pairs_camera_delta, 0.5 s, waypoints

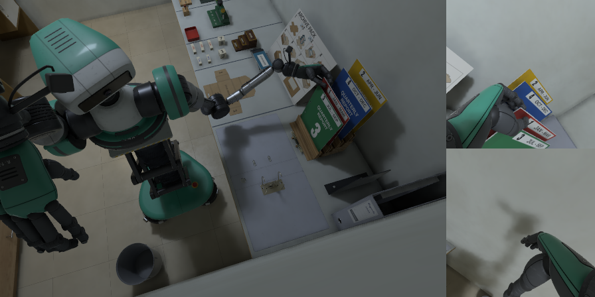R -248 95 406, 6 49 87, 36 80 -48, 96, tips 15 -12 123, 21 106 124, 4 106 125, -13 107 122, -28 104 102. L 426 -270 994, 45 78 -43, -89 44 -14, 12, tips 15 -32 124, 21 -59 126, 4 -59 126, -13 -60 122, -27 -63 109. Base. Camera 1922, -3 -43 -90

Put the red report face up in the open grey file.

R: position x=+1 y=+0 z=+0 rotation rx=+0.1 ry=-0.1 rz=+0.0 | L: position x=+13 y=+1 z=+7 rotation rx=+0.8 ry=+1.9 rz=+1.7 grip=-7 thumb thumb_x=+0 thumb_y=-5 thumb_z=+0 index index_x=+0 index_y=+3 index_z=+0 middle middle_x=+0 middle_y=+2 middle_z=-1 ring ring_x=+0 ring_y=+2 ring_z=+0 little little_x=+0 little_y=+3 little_z=+0
